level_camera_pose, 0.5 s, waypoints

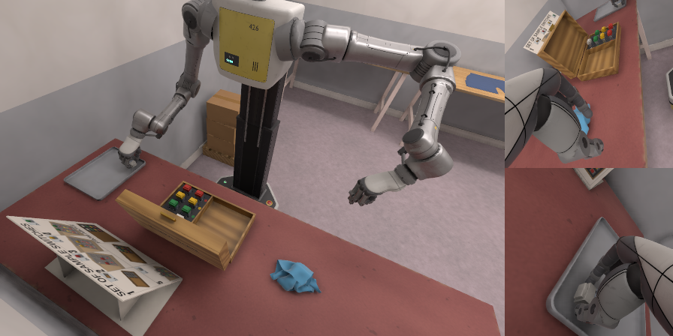R -503 826 786, -21 97 9, -41 0 -91, 14, tips 15 29 134, 16 73 135, 7 47 80, -11 44 71. L 417 585 453, -1 100 0, 99 1 11, 21, tips 14 -25 134, 17 -76 136, 7 -47 80, -11 -44 71. Base. Camera 847, 7 71 70, 100 -10 0
R374706446479597509459500409014t500500500i500500500m500500500r500500500 L604646363499600500599501511021t500500500i500500500m500500500r500500500 B500500500

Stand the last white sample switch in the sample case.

R374699446479597509459500409013t500501500i500499499m500500499r500500499
